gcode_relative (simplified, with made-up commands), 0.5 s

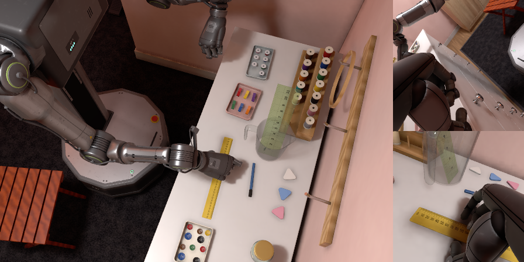R 663 -140 837, -2 34 -94, 100 6 0, 28, tips 19 24 127, 19 88 129, 7 52 89, -12 48 79, -26 46 71. L 493 250 898, 20 -5 -98, 18 98 -1, 0, tips 20 -27 128, 24 -39 94, 7 -52 88, -12 -48 79, -26 -46 71. Camera 793 -599 2208, -17 36 -92, 94 34 -5

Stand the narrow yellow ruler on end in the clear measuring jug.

T1 G91 G1 X0.0 Y0.1 Z0.0 A0.0 B0.0 C0.0 S17.9
T1 M100 (thumb) 1.1 4.6 -0.5
T1 M100 (index) 1.1 -7.9 -0.3
T2 G91 G1 X0.0 Y0.1 Z0.0 A0.0 B0.0 C0.0 S0.4
